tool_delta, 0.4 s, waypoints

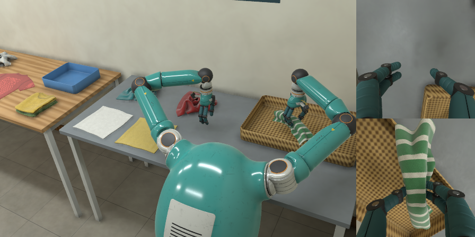R 453 1010 1383, -1 100 1, -95 0 -32, 29, tips 0 -23 145, 12 23 146, -12 23 146. L 52 1014 1475, 1 100 0, 49 0 87, 59, tips 0 39 146, 12 -38 147, -12 -37 147. Base. Camera 1153, -5 56 82, 100 10 0

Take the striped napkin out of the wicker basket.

R466618500499500446485t500505499i500497499m500496499 L500500500500500500501t500500500i500500500m500500500 B500500500
